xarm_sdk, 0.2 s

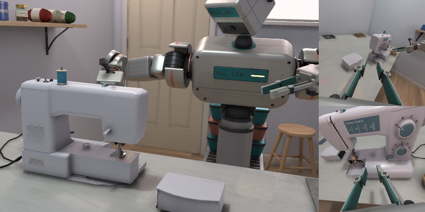R 529 -447 162, 80 16 -57, 19 -98 -1, 32. L 522 105 282, 47 -84 -27, -86 -50 6, 34. Camera 1520 37 452, -94 -26 -24, -28 96 4
right.set_servo_cartesian([529.3, -447.1, 162.2, -179.2, -54.9, 10.4])
right.set_gripper_position(190)
left.set_servo_cartesian([521.5, 104.9, 281.8, 167.8, -73.9, -48.2])
left.set_gripper_position(202)

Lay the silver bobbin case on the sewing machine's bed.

finish()
